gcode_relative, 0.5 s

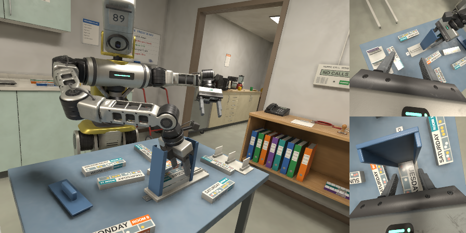R 529 69 904, -6 42 -91, 99 15 0, 54. L 431 280 1066, 61 -33 -72, -47 -88 0, 66. Base. Camera 989 -334 1232, -77 59 -24, 57 81 13

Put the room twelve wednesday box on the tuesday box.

T1 G91 G1 X-31.1 Y-29.3 Z69.8 A0.7 B-0.2 C0.0 S66.0
